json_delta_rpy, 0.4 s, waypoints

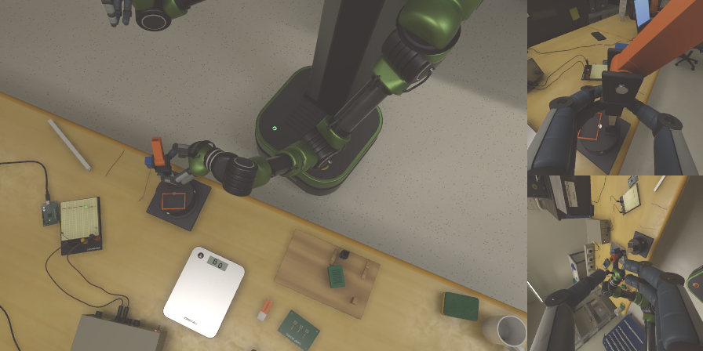R 500 -332 1256, 62 44 -65, -54 -37 -76, 25, tips 0 -22 145, 12 21 147, -12 21 147. L 666 -109 994, 61 -64 -47, -73 -68 -2, 16, tips 0 17 144, 12 -17 146, -12 -17 146. Base. Camera 781 318 2130, -22 -18 -96, -63 78 0

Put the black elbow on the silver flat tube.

{"right": {"position": {"x": 0.2, "y": 0.0, "z": 0.0}, "thumb": {"thumb_x": 0.0, "thumb_y": -0.3, "thumb_z": 0.1}, "index": {"index_x": 0.0, "index_y": 0.3, "index_z": 0.1}, "middle": {"middle_x": 0.0, "middle_y": 0.3, "middle_z": 0.1}}, "left": {"position": {"x": 0.4, "y": -0.2, "z": -2.0}, "rotation": {"roll": 0.1, "pitch": 0.1, "yaw": 0.0}, "grip": 0.16, "thumb": {"thumb_x": 0.0, "thumb_y": 2.8, "thumb_z": -0.5}, "index": {"index_x": 0.0, "index_y": -2.2, "index_z": 0.2}, "middle": {"middle_x": 0.0, "middle_y": -2.2, "middle_z": 0.2}}, "base": {"forward": -0.1, "left": 0.0, "turn_left": 0.0}}
